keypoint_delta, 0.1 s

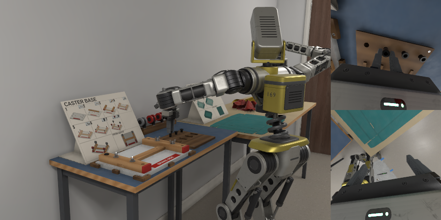R 693 188 1976, 0 100 0, 84 0 54, 110. L 30 458 1731, -1 100 0, 57 0 82, 21. Base. Camera 506, 0 19 98, 100 0 0

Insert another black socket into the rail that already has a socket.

R500500500 L496460489488501484511501518 B500500500
